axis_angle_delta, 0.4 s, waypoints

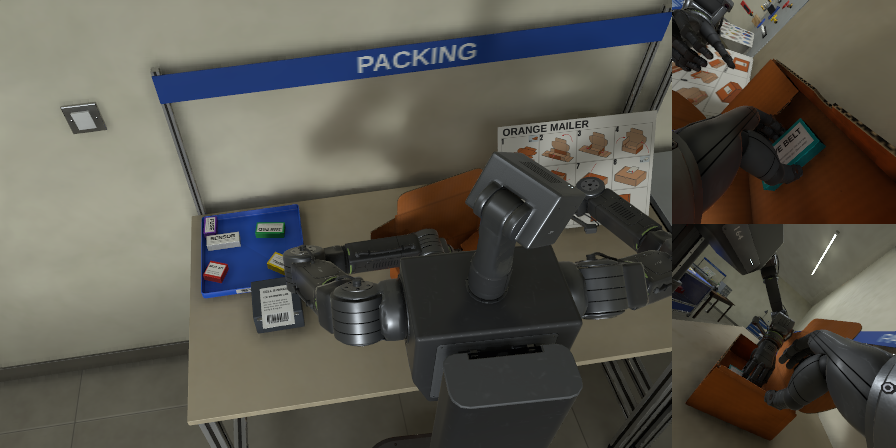R 420 -219 129, -14 63 -77, -11 76 64, 41, tips 13 13 105, 18 66 105, 3 67 105, -11 67 102, -23 68 92. L 380 -75 19, 0 0 -100, -28 96 0, 39, tips 13 -15 105, 18 -67 105, 4 -67 105, -11 -67 102, -23 -63 92. Base. Camera -503 255 1327, 65 -2 -76, -9 -99 -5

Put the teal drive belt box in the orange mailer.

right position: -0.7 3.5 -2.6; rotation: 0.67 -0.29 0.68 3.9; gripper: 3.4; thumb: 0.0 0.3 0.0; index: 0.0 -0.2 0.0; middle: 0.0 -0.2 0.0; ring: 0.0 -0.1 0.0; little: 0.0 -0.2 0.0
left position: 0.0 0.0 0.0; gripper: 2.5; thumb: 0.0 -2.0 -0.5; index: 0.0 1.0 -0.1; middle: 0.0 0.6 -0.1; ring: 0.0 0.3 0.0; little: 0.0 0.0 0.0
base: 0.0 0.0 0.0
